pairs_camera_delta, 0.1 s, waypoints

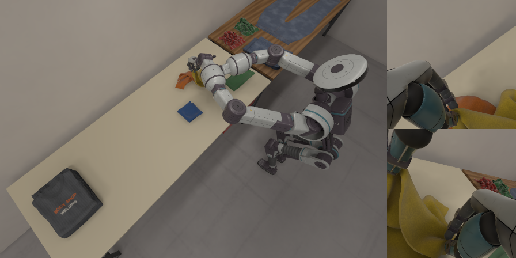R 153 -429 1653, -1 37 93, 4 -93 37, 0, tips 22 50 152, 30 69 154, 6 69 153. L 5 -474 1578, -4 41 91, 67 69 -27, 0, tips 21 -50 151, 29 -71 154, 6 -70 153. Base. Camera 2178, 2 -43 -90

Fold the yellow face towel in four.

R: position x=+14 y=-38 z=-23 rotation rx=-0.7 ry=-1.7 rz=-2.8 grip=+1 thumb thumb_x=+1 thumb_y=+6 thumb_z=-2 index index_x=+0 index_y=-4 index_z=-1 middle middle_x=+0 middle_y=-1 middle_z=+0 | L: position x=+10 y=-18 z=-22 rotation rx=-0.2 ry=+0.0 rz=+0.0 grip=+1 thumb thumb_x=+1 thumb_y=-6 thumb_z=-2 index index_x=+0 index_y=+5 index_z=-2 middle middle_x=+0 middle_y=+0 middle_z=+0 | base forward=-1 left=+0 turn_left=+0.0
